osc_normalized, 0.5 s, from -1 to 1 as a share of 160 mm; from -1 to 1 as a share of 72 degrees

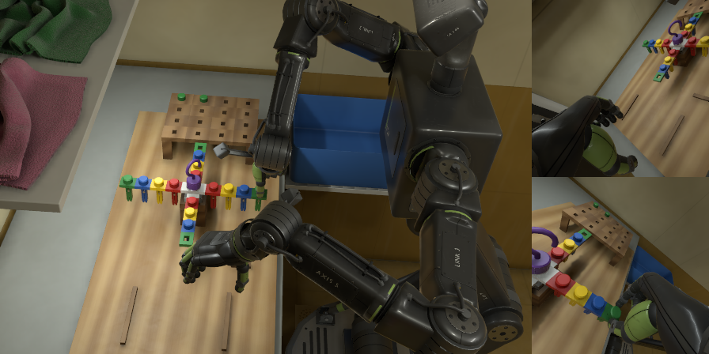R 369 11 133, 2 -1 -100, -3 -100 1, 12, tips 16 27 125, 16 63 126, 6 45 63, -10 43 56, -22 42 51. L 437 355 231, 0 2 -100, -90 44 1, 66, tips 15 -6 124, 21 -87 125, 4 -87 125, -13 -87 121, -27 -87 110. Base. Camera 388 1103 1161, -2 -74 -67, -100 -3 6

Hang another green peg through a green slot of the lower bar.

[0.129, -0.250, 0.210, -0.001, 0.001, 0.083, 0.52, -0.007, -0.033, 0.001, -0.006, 0.056, 0.001, 0.000, -0.009, 0.055, 0.004, -0.019, 0.046, 0.002, -0.010, 0.048, 0.000, 0.000, 0.000, 0.000, 0.000, 0.000, -0.37, 0.000, 0.000, 0.000, 0.000, 0.000, 0.000, 0.000, 0.000, 0.000, 0.000, 0.000, 0.000, 0.000, 0.000, 0.000, 0.000, 0.000, 0.000]
